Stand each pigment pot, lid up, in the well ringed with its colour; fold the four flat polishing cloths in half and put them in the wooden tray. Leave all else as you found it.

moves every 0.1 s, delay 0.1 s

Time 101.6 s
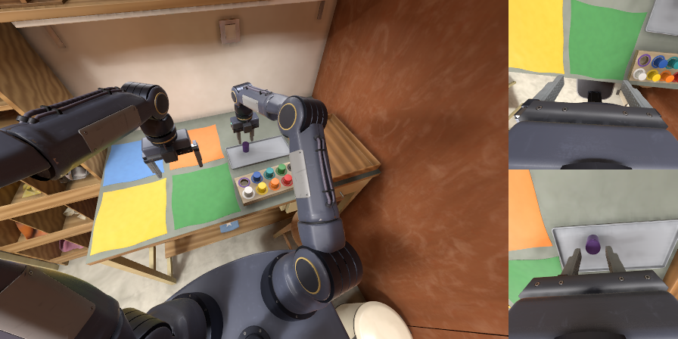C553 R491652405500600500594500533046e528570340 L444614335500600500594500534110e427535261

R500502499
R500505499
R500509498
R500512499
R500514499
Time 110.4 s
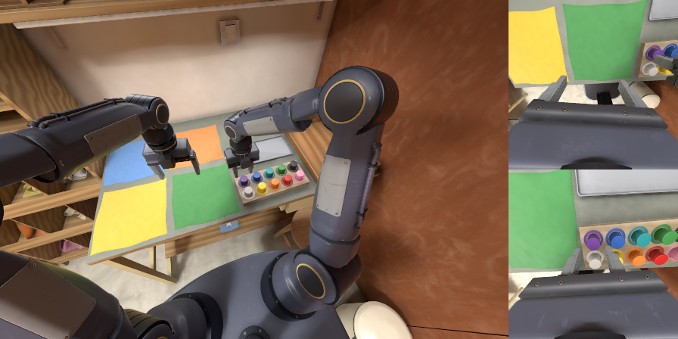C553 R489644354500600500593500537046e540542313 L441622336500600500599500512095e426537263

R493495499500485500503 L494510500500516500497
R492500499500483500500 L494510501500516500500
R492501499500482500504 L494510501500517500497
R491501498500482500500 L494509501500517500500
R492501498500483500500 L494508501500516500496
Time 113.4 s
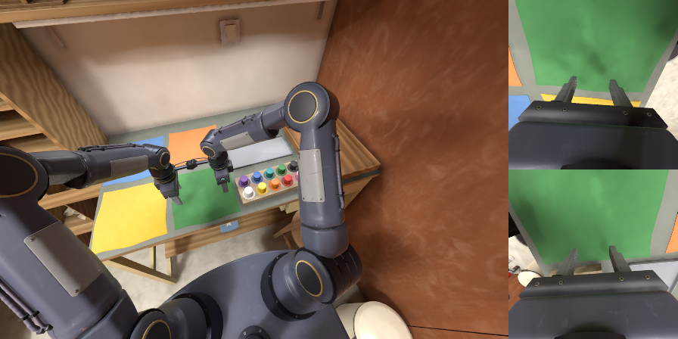C553 R469663353500600500472500596059e529559331 L426663340500600500529500404062e411553282

L500501499
hold
hold
L501499500
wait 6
R501501499 L500501499
R501503500 L500503500
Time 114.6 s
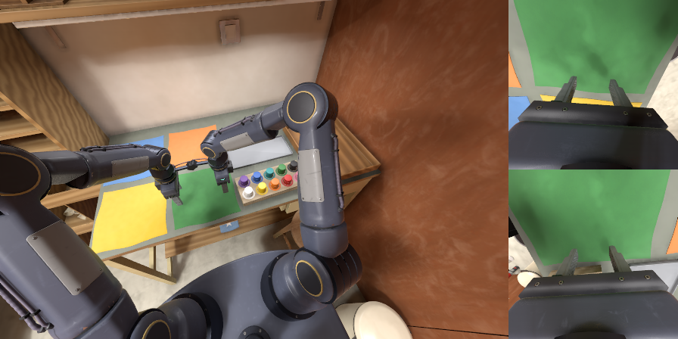C553 R469664353500600500472500596059e529559332 L426664340500600500529500404062e411553283

R500506501 L500505500
R500507501 L500506501
R500506500 L499506501
R500505499 L500506500
R500505499 L500505499
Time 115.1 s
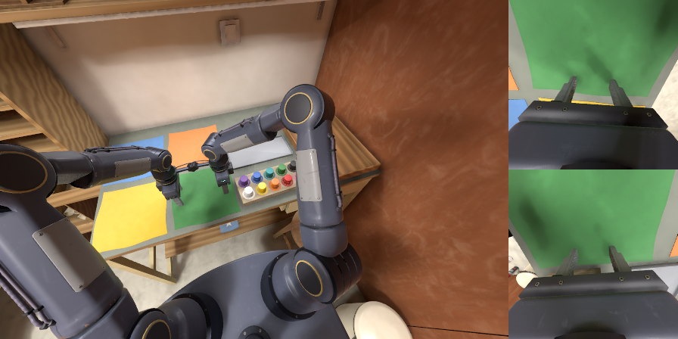C553 R469667353500600500472500596059e528561333 L426667340500600500529500404062e411555284

R500505499 L500504499
R500504499 L500504499
R501503499 L500503499
L501502499500500500497
hold
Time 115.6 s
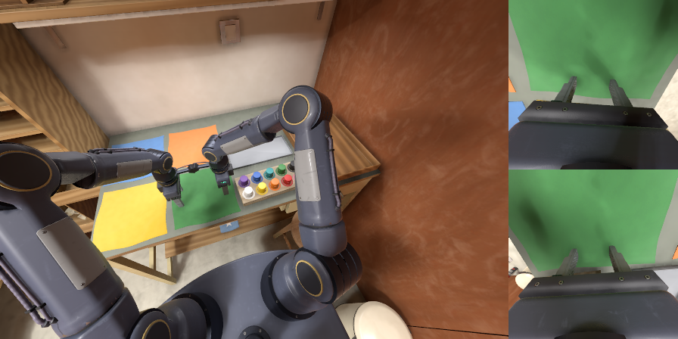C553 R469668354500600500472500596059e527561333 L426668340500600500529500404062e411556286

hold
L500502499500500500496
L500502499500500500508
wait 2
R501502499500500500496 L500502499500500500497
hold
L501502499500500500496
hold
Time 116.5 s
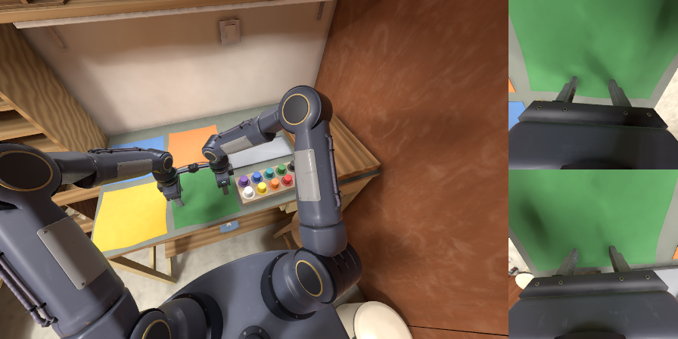C553 R469668354500600500472500596058e527561334 L426668341500600500529500404059e411556286

hold
hold
R500502500500500500495 L500502499500500500494
hold
hold
hold
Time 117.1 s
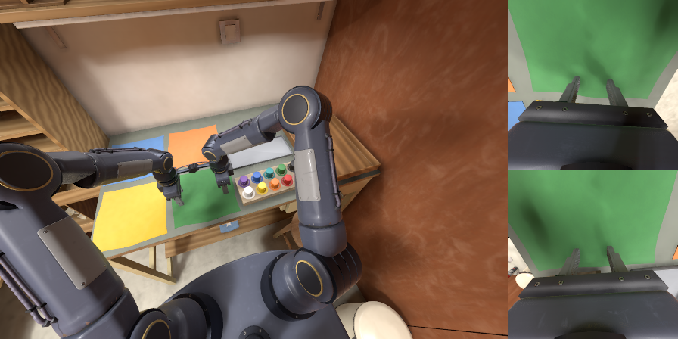C553 R469668354500600500472500596051e527562334 L426668341500600500529500404051e411556286

R501502499500500500495 L500502499500500500495
hold
R501502499
hold
R501502499500500500495 L500502499500500500495
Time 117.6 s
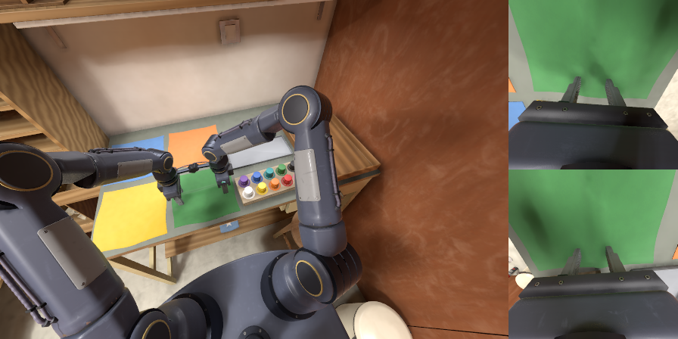C553 R469668354500600500472500596046e527561334 L426668341500600500528500404046e411556286

hold
hold
hold
R501502499500500500495 L501502499500500500495
hold
hold
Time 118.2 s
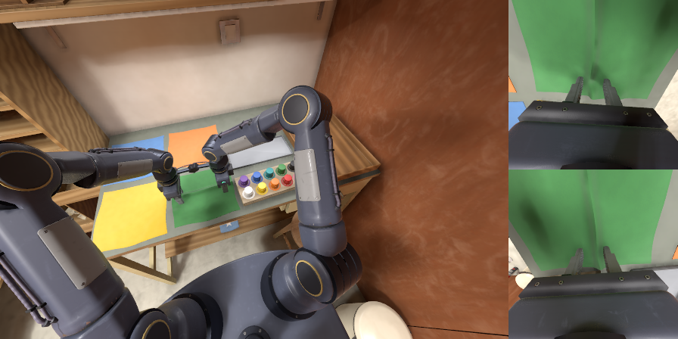C553 R469668354500600500472500596038e527561334 L426668341499600500528500404038e411556286

hold
R501502499500500500495 L500502498500499499495
hold
L500502499500500500500
hold
R501502499500500500495 L500502499500500500495
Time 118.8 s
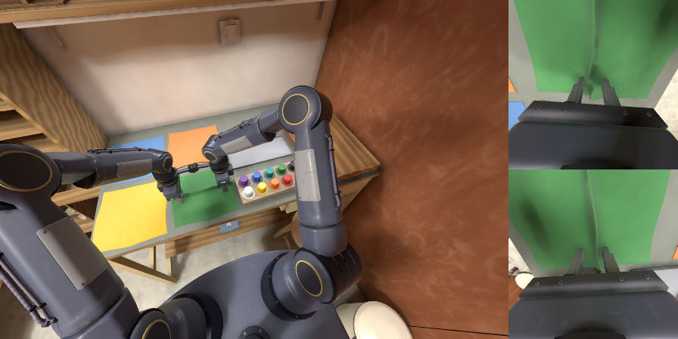C553 R469668354500600500472500596033e527561334 L426668341500600500529500404033e411556286

hold
hold
hold
R501502500500500500495 L500502499500500500494
hold
hold
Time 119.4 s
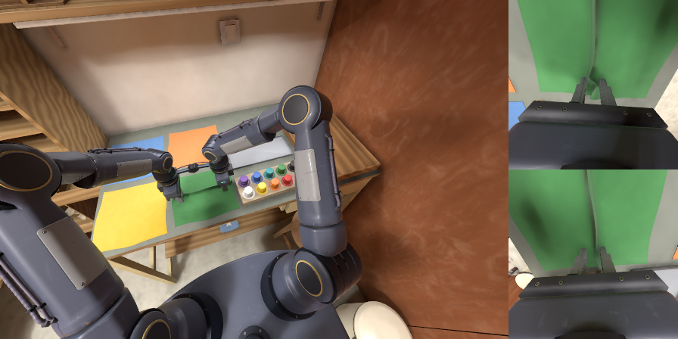C553 R469668354500600500472500596024e527561334 L426668341500600500528500404024e411556286

hold
R501502499500500500495 L500502499500500500495
hold
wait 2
R501502499500500500494 L500502498500500500495
hold
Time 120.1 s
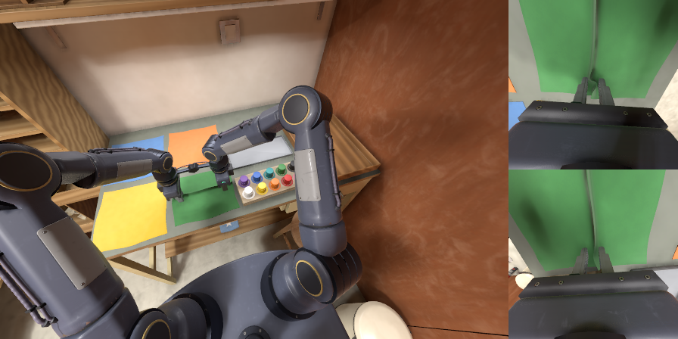C553 R469668354500600500472500596015e527561334 L426668341500600500528500404015e411556286

hold
hold
R501502499500500500493 L500502499500499500493
hold
hold
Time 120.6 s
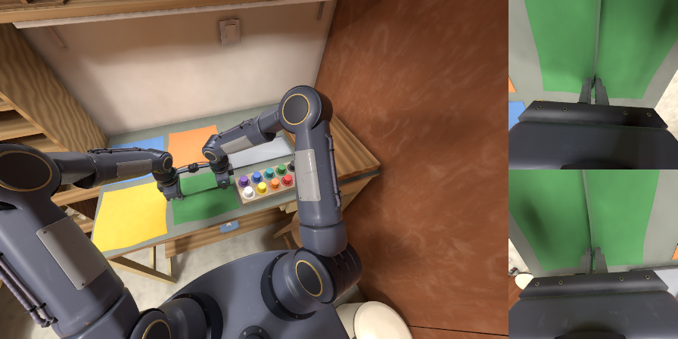C553 R469668354500600500472500596006e527561333 L426668341500600501529501404007e411556286

R501502499
L500502499500501500495
hold
R501502499500500500495
hold
